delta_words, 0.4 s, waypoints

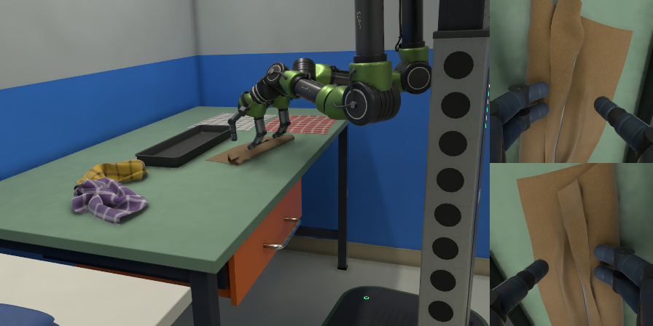R 67 350 1576, -25 95 20, 74 32 -59, 45, tips 0 -32 145, 12 31 147, -12 30 147. L -22 351 1441, -27 95 14, -84 -31 44, 45, tips 0 32 146, 12 -30 147, -12 -30 146. Base. Camera 1204, -1 28 96, 100 5 0

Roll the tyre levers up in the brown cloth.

R down 3 near 1 tipaway 0 open 1i500500500m500500500 L right 1 down 3 away 2 tipaway 0 open 1i500500500m500500500 B500500500
